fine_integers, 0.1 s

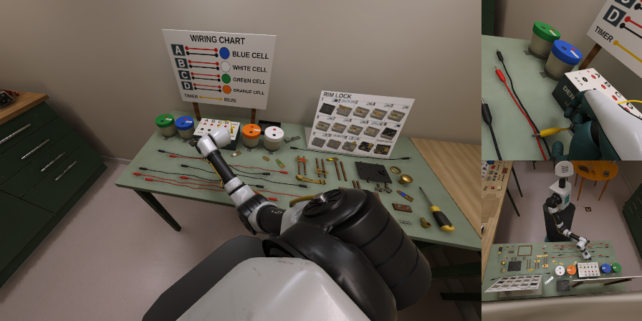R 604 -260 53, 14 14 -98, 96 -26 10, 25, tips 16 19 106, 16 75 107, 6 44 74, -10 40 66, -21 39 60. Base. Head -38 50. Camera 57 -51 657, 50 -39 -77, -61 -79 0
60386,-26020,5340,-24528,-18893,-3080,2486,1647,1942,10625,1643,7505,10736,647,4350,7381,-986,4021,6573,-2110,3941,5959,0,0,0,-6622,8712

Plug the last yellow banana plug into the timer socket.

60861,-25534,4507,-24630,-16811,-3462,2506,1640,1973,10681,1676,7480,10756,646,4351,7391,-994,4069,6517,-2084,3945,5964,-1,-1,2,-6620,8712
